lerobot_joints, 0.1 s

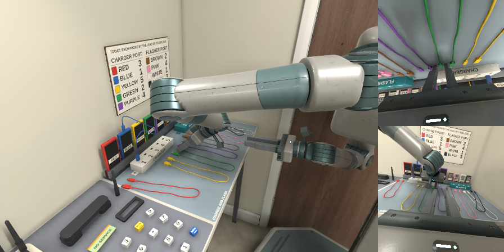R joints -4 5 -78 123 -73 -67 -123, 371 133 113, 96 28 -10, 28 -96 1, 26. L joints 83 40 -123 117 -160 79 -59, 641 267 18, 67 22 -70, -31 95 0, 23. Torso joints 727. Base. Camera 7 814 569, 64 -61 -46, -69 -72 -1
{"right_j1.pos": -3.7, "right_j2.pos": 4.8, "right_j3.pos": -77.5, "right_j4.pos": 123.0, "right_j5.pos": -73.1, "right_j6.pos": -66.7, "right_j7.pos": -123.5, "right_grip.pos": 20, "left_j1.pos": 82.5, "left_j2.pos": 39.7, "left_j3.pos": -122.5, "left_j4.pos": 116.9, "left_j5.pos": -159.5, "left_j6.pos": 78.5, "left_j7.pos": -59.5, "left_grip.pos": 18, "t1.pos": 726.5, "forward.pos": 0.0, "left.pos": 0.0, "turn_left.pos": 0.0}

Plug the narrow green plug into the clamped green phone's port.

{"right_j1.pos": -3.7, "right_j2.pos": 4.8, "right_j3.pos": -77.5, "right_j4.pos": 123.0, "right_j5.pos": -73.1, "right_j6.pos": -66.7, "right_j7.pos": -123.5, "right_grip.pos": 20, "left_j1.pos": 82.5, "left_j2.pos": 39.6, "left_j3.pos": -122.5, "left_j4.pos": 116.9, "left_j5.pos": -159.4, "left_j6.pos": 78.6, "left_j7.pos": -59.5, "left_grip.pos": 0, "t1.pos": 726.5, "forward.pos": 0.0, "left.pos": -0.1, "turn_left.pos": 0.0}
